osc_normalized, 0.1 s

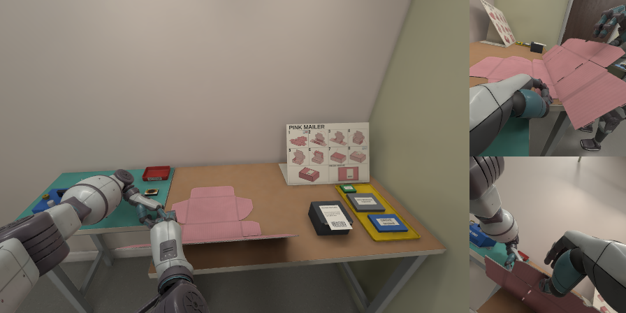R 527 249 190, 62 28 -74, 67 31 68, 37, tips 21 29 153, 30 86 154, 6 86 154. L 665 418 -3, -66 -27 -71, -33 94 -4, 0, tips 45 -96 117, 41 -137 149, 8 -50 80. Base. Head 9 32. Camera 192 14 685, 84 14 -53, 16 -99 0

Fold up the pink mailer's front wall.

[0.099, 0.024, 0.051, -0.033, 0.087, -0.001, 0.43, 0.000, 0.000, 0.000, 0.000, 0.000, 0.000, 0.000, 0.000, 0.000, 0.000, 0.000, 0.000, 0.000, 0.000, 0.000, 1.00, 0.000, 0.000, 0.000, 0.000, 0.000, 0.000, 0.000, 0.000, 0.000, 0.000, 0.000, 0.000, 0.000, 0.000]
